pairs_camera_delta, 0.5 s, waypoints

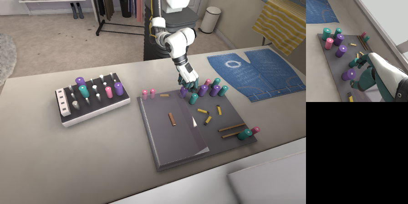R 166 -82 716, -7 57 82, 78 55 -31, 46, tips 15 16 124, 24 78 125, 6 77 125, -10 40 66, -22 39 59. Base. Camera 621, 8 -57 -82

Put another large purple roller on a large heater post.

position x=-3 y=+19 z=+29 grip=-9 thumb thumb_x=+1 thumb_y=+4 thumb_z=+0 index index_x=+0 index_y=-2 index_z=+0 middle middle_x=+0 middle_y=-3 middle_z=+0 ring ring_x=+0 ring_y=+0 ring_z=+0 little little_x=+0 little_y=+0 little_z=+0 | base forward=+0 left=+0 turn_left=+0.0
